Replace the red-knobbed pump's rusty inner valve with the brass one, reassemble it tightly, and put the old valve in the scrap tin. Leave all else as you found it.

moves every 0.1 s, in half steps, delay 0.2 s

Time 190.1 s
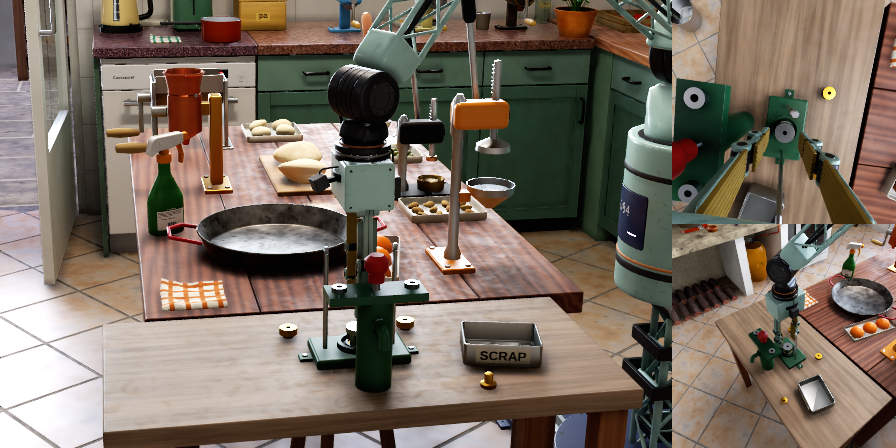C518 R508672682501600500480500598058e574508738

hold
hold
R500520500
R502538501
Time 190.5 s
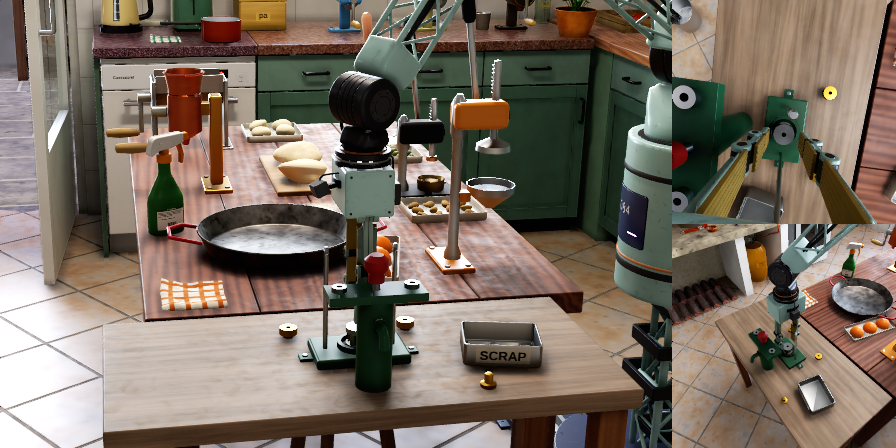C518 R508675683500600500480500598058e574509738

R500544500
R500530500
R500516500
hold
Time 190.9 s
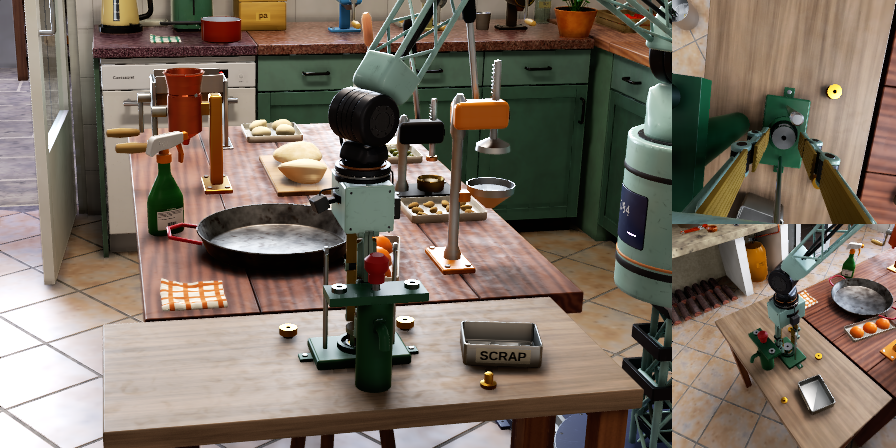C518 R508681683500600500480500598058e572513737

R500498500
R500498500500500500477
hold
hold
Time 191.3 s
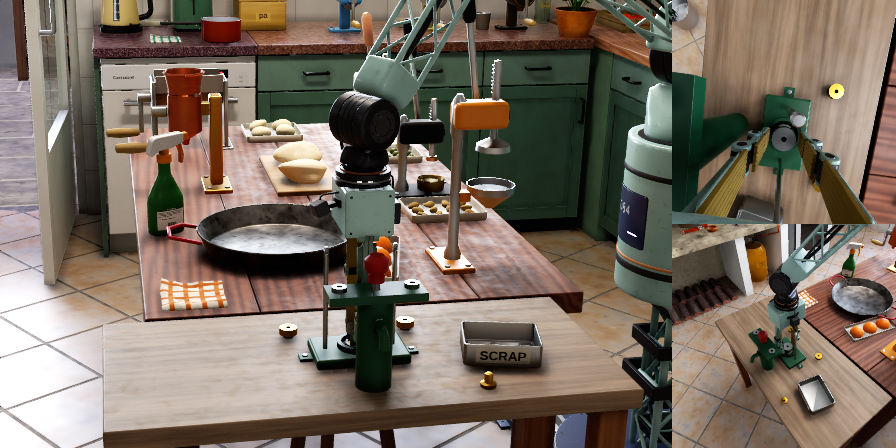C518 R508683683500600500480500598058e571514736

hold
hold
hold
R500482500
R500464500
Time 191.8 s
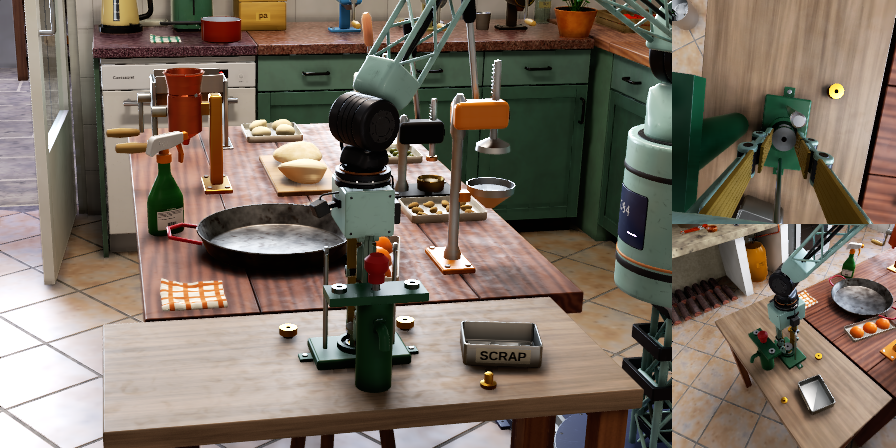C518 R508683683500600500480500598044e571514736

R499458502
R498468506
R496476511
R496480516
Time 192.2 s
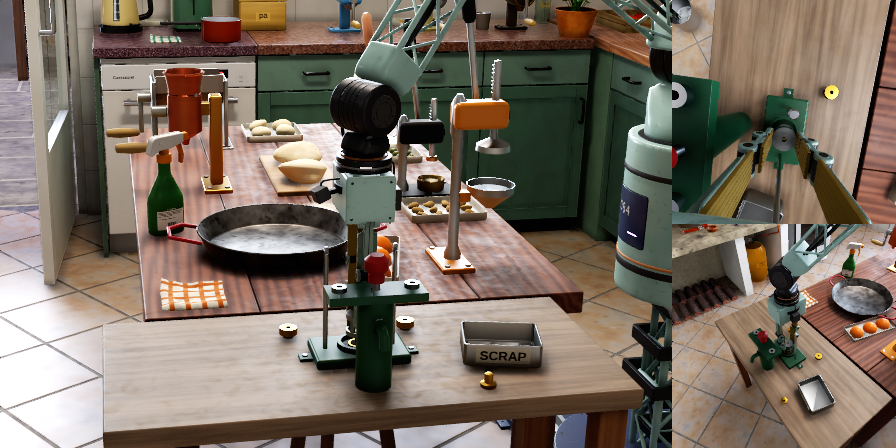C518 R508677683500600500480500598044e573510737

R496490522
R495496530
R492500544
R488506557
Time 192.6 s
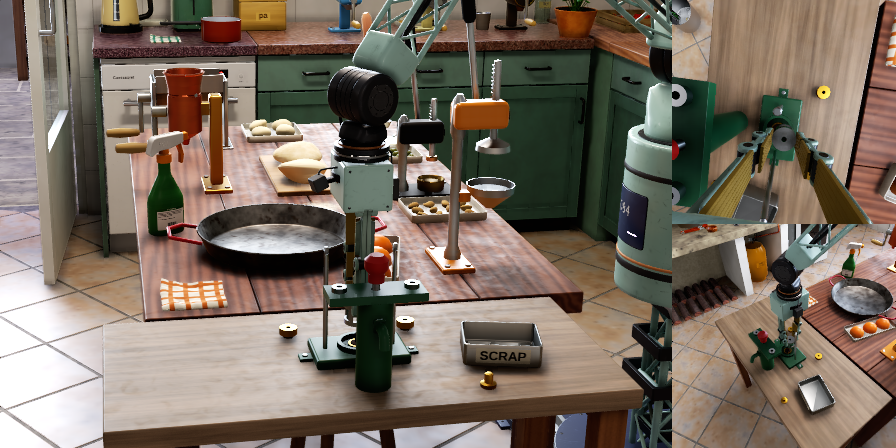C518 R507673687500600500480500598044e573507740

R485518571
R484526579
R487526570
R490522552
